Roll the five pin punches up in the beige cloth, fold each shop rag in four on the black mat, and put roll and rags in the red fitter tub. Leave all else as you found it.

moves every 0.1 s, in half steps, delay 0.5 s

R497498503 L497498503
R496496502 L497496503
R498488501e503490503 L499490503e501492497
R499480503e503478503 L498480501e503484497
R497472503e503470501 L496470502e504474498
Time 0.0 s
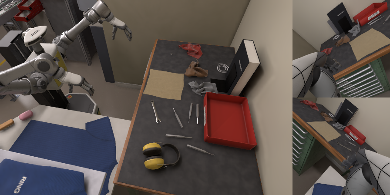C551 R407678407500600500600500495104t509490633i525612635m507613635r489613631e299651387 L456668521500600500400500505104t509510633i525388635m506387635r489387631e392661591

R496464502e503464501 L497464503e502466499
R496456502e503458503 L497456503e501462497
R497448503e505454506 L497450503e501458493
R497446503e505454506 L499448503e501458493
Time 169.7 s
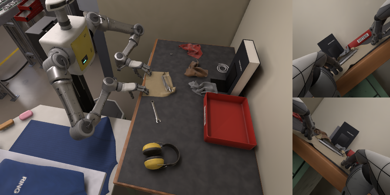C551 R486728442552585500585448500104t509490633i525614634m507615635r489613632e412701358 L496726486555581480424559527080t511496634i524400635m506400635r488401631e479691584

R482506504 L486506504501502502500i501506500
R480504505500502504500i501501499 L488506503501502502500
R482504504m500493501 L488504503m501505500
R482506504499502503500 L488504503502502504500
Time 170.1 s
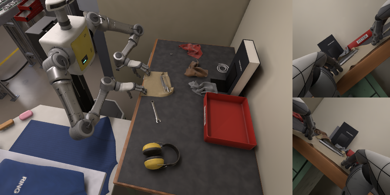C551 R483728442553585499585447498104t509490633i525613634m506614635r489613632e410704359 L494726486555581479424559528079t511496634i524401636m506401635r488401631e479692585

R486506502499502503500i500502499m499493501 L489504501
R489504501m499492501 L492504502501502502500i499501500
R494504501i500504498 Li499500500
Ri500505498 Li499500500
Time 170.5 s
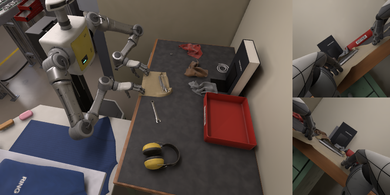C551 R480728443553585498585447497104t509490633i525613634m507614635r489613632e409706360 L491726487555581479424559529078t511496634i525403635m506401635r488401631e478692585

Ri500506497 Li500500501m499503500
Ri500503499 Li500499501
Ri500501500m500492501 Li500499500
Ri500499500 Lm499502500
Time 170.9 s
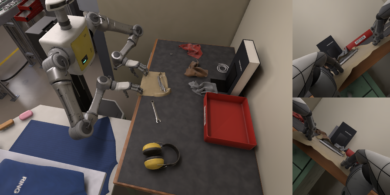C551 R477728443553585498585447496104t509490633i525612635m506614635r489613632e408707361 L490726487554581478425558530076t511496634i525404635m507403635r488401631e477693586

Rm500491502
Li500499500
Lm499502500
hold
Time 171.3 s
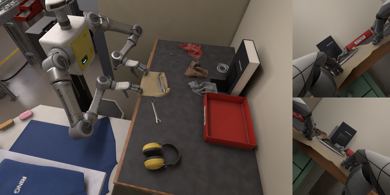C551 R477728444553585498585447496104t509490633i525613635m506614635r489613632e408707361 L490726487554581478425558530077t511496634i525403636m507403635r488401631e477693586

Lm500501500
Lm500501500
hold
Rm500491501
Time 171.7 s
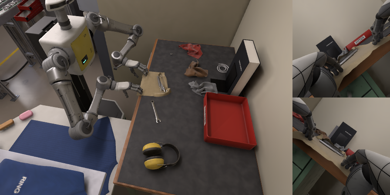C551 R477728444553585497585447496104t509490633i525612635m506613635r489613632e408707361 L490726487554581478425558530078t511496634i525402636m506403635r488401631e477693586

hold
Rt500503501i500498501m500493501 Lt500502500i500499500m500502501
R498500501t500506501i500495501m500497500r500496500 L500498500m500501501r500502500
R497494499t500502501i500497501m500499500r500497500 L500492500t500497500i500501500m500502500r500505500
R499488498t500503500i500496500 L500488500t500500499i500501500m500502500r500502500
R500484500500502500500t500503501i500497501m500499501r500496500 L499486498t500498500i500503500m500502500r500502500
R501488502t500499500i500500499m500499500r500499500 L499488498t501497500i500504500m500502500r500501500
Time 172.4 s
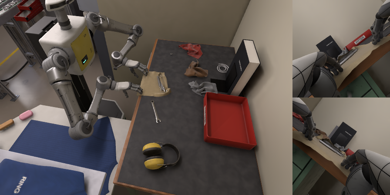C551 R477728444553585497585447496104t509490633i525612635m507613635r489613632e408707361 L490727487554581478424558530079t511497634i525401636m506402635r488401631e477693586

R503492501t500502500i500498500m500496500r500498500 L501494497t500499500i500499500m500501500r500502500
R506496499501500497500i500497499r500496500 L504498498499498498500t500495500i500501500m500501500r500504500
R509496500i500495500m500495500r500497500 L504498498t500500499m500502500r500502500
R509498500499500498500t500502499i500495500m500495500r500496500 L504498498t501496500i500503500m500503500r500502500
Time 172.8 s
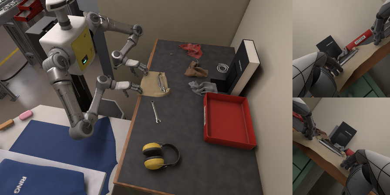C551 R477725443552585497585448496097t510495634i525607636m507611636r489608632e409707361 L490724487553582478424558530076t511496634i525403636m506404635r488404631e478692586

R509498500499500498500t500502499i500496500m500495500r500496500 L505496496t501497500i500503500m500503500r500501500
R509498500500500496500t501503500i500496500m500495500e509494500 L506496495499498498500t501496500i500503500m500503500r500502500
R511496499t501505500i500496500m500495500r500496500 L507498497t501497500i500504500m500503500r500502500
R513498499499502498500t501506500i500496500m500495500r500496500 L507498497t500497500m500503500r500503500e506492495
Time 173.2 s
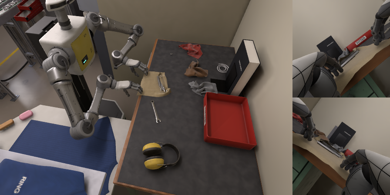C551 R479725443553585497585447495092t510497634i525604635m506608635r489605632e409707361 L491724486554581479424558529071t512493634i525404636m506406635r489407631e478692585

R513498499498502496500i500496500m500495500r500496500 L506496495t500499500i500499500m500501500
R512496501500500496500t501505500i500496500m500495500r500496500 L506496495499498498500t500494500i500501500m500501500r500503500
R512496501t501505500i500497500m500495500r500496500 L508496494t500499500m500502500
R513496500501500497500t501505500i500496500m500495500r500496500 L508498494t500497500i500504500m500503500r500502500
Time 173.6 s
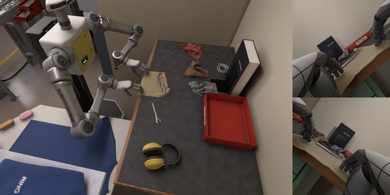C551 R481725443555584497584445495083t510500634i525598635m506601635r489601632e411706361 L493724485555581479424559529064t512489634i525408636m506409635r489409631e479692584

R513496499500500496500t500503500i500498500m500499500r500494500 L507498497t500498500i500504500m500503500r500502500
R511496499t500501500i500499500m500499500r500500499 L505498498499500498500i500504500m500503500r500503500
R509498500498502496500t500503500i500497500m500497500r500498500 L505496496t500499500i500500499m500501500r500503500
R509498500t501505500i500495500m500495500r500496500 L505496496499498498500t500495500i500502500m500502500r500503500
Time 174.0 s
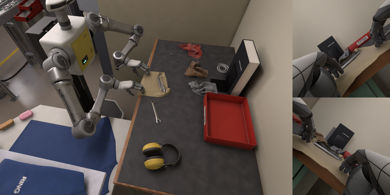C551 R485724443556583497582444495070t512508634i525593635m506594635r489595632e412706361 L495723484556580479424559528058t513485634i525410636m506412635r489412631e480691583

R509498500501500497500i500495500m500495500 L505496496t500499500i500502500m500502500
R509496500501500497500t501505500i500495500m500495500r500495500 L505498496t500497500i500505500m500504500r500502500
R506496499t500501500i500499500m500499500r500495500 L504498498i500501500m500501500r500503500
R503496501499500498500t500505500i500497500m500498500r500495500 L502498499t500494500i500503500m500502500r500504500
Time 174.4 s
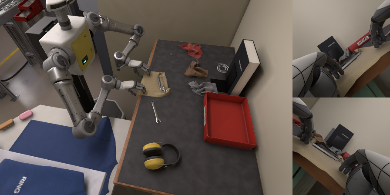C551 R488724443558581496581442495065t512510634i525591635m506592635r489593631e413706362 L497723483556580479425560528053t513484634i525413636m506415635r489415631e480691582

R502496499t500501500m500498500r500499500e506492499 L502498499t500499500r500501500
Rt501504500i500496500m500495500r500498500 L502498499t500497500i500503500m500502500r500502500
R500498500t500503500i500498500m500498500 L502498499t500502500i500501500m501500500r500498500
R501498502t500499500i501500500r500499500
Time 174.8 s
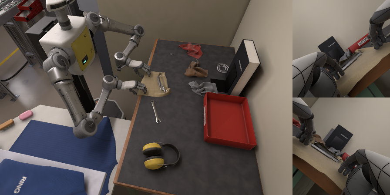C551 R490723442559580496580440494054t513515634i525585635m506587635r489585632e414706362 L498723482557580479425560527047t513481634i525416635m506418635r489418632e480691582

Rt500499500i501500500m500499500r500499500 Lm500499500
R498498501t500504500i500497500m500497500
Rt500502500i500499500m500498500
Rt500504500i499498500
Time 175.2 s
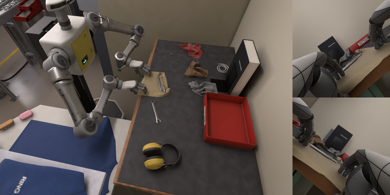C551 R491723442560580496580440495047t513519634i525582635m506583635r489583632e414705362 L499722482557580479425560527044t514479634i525419635m507419635r489419632e481691581

Rt500499500i500501500 L494500501500500496500
R496498502499500498500i500499500m500499500r500499500 L490502502498500492500e498506495
Rt500501500r500498500 L490502502496500491500e496508495
R496498502t500506499i500496499m500498499 L490502502496500491500t500499500i500501500m500501500r500501500e495510498
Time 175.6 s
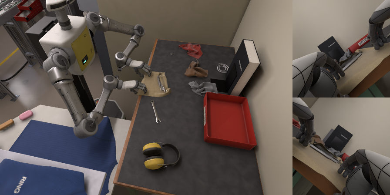C551 R491723442560580496580440495044t514521634i525581635m506581635r489582632e415705362 L499722482557580479425560527045t514480634i525419635m506418635r489418632e481691581

Rt500501500i500499500m500499500 L488502503498500490500r500504500e494512496
R496498502t500502500i500498500m500498500r500498500 L488502503498500490500t500495500i500503500m500502500r500506500e496510495
R496498500t500498501i500502501m500500501r500499500 L489502501496500491500t500498500i500502500m500502500r500502500
R496498500i500501500r500498500 L491502500496500491500t500497500i500502500r500502500
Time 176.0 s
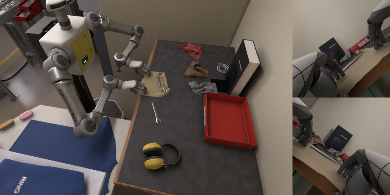C551 R490723443560580496579440495043t514521634i525580635m506580635r489581632e414705362 L498723482561576478428565526045t514480634i525419635m506418635r489418632e480692581

R496498502501500497500t500505500i500497500m500498500 L494502501498498490500t500501500
R496498502t500502500i500497500 L495502502498498490500t500498500i500503500m500503500r500502500
R496498502t500502499i500499500m500498499r500497500 L495500502496500491500t500497500m500501500r500504500
Rt500506499i500497499m500497499r500494500 L494500501496502491500t500501500i500501500r500501500
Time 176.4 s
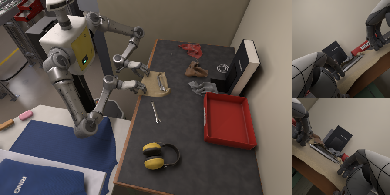C551 R490723443560580496579440495040t514523634i525579635m506579635r489579632e414705362 L496723482566572477433570524040t514477634i525421635m506420635r489422632e479695580

R496498502t500501500i500498500m500498500r500498500 L496502502498500490500t500501500i500501500m500501500
Rt500503500m500499500r500497500 L496502502498500490500t500495499i500503499m500502499
R496498500t500497501i500502501 L496500500496500491500t500498500i500501500m500502500
Rt500501500i500498500m500497500 L496500500497500493500t500497500i500502500
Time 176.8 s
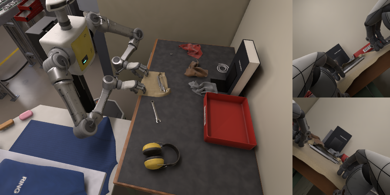C551 R490722443561579496579439494036t514525634i525577635m506577635r489577632e414705362 L495723483571566475438576522036t514475634i525424635m506422635r489425632e478697580

R496498502499500498500t500502500m500499500r500497500 L498502501497500493500t500502500i500498500r500502500e487514506
R496496502t500501500i500499500m500501500r499500500 L501504502t500501500i500499500r500499500e483518510
Ri500499500m500501500 L501508502r500499500e488512508
Rt500504499i500497499m500498500r500498500 L500508500499500498500e495506502
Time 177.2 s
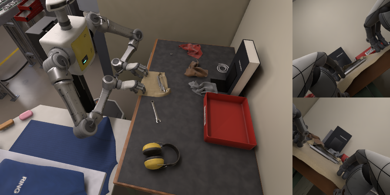C551 R489722443561579496579439494032t515527634i525575635m506576635r489573632e414706362 L495724483575560474443580520032t515473634i525426635m506424635r489424632e477699579

R498498501t500501500i500499500m500498500r500501500 L500504500m500501500
Rt500503500i500499500m501500500r500499500
Rt500498500i500502500m501500500r500501500 L500502500
Rt500499500i500500501m500499500r500501500 Lm500504499
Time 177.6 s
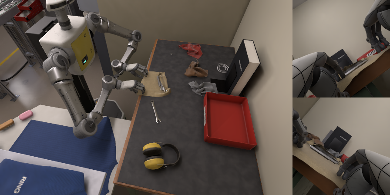C551 R489722443562579496578438495030t515528634i525574635m506575635r488572632e414706362 L495725483577557473446582519034t515474634i525424635m506423635r489424632e474702581

Ri500500501
Ri500500501m499500500 Lm500502499r500501500
R496500500500500496500i500499499m500500501 L501500502t500499500i500501500r500503500
R496502500499500494500i500499499m500499500 L501498502500500500500t500494499i500503499r500505500
R496502502500500496500 L500498500t500499500i500502500m500502500r500502500
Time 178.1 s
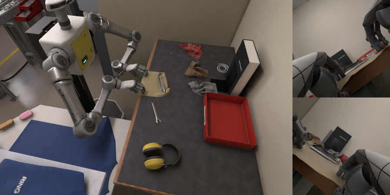C551 R489722443562579496578438495028t515529634i525573636m507573635r489572632e414706362 L495725482578557473447582519035t514475634i525424635m506422636r489423632e474702580

R498500501 L500498500t500498500i500503500m500504500r500501500
R500500500501500502500 L500496500t500499501i500503501r500501500
R500500500499500503500r500499500 L502496499499500498500i500503500m500504500
R498502501m500501500r500497500 L502496499500500500500t500499500i500501500m500501500r500503500
R496500500t500505499i500498499m500499499r500494500 L500496500502500505500i500501500r500502500
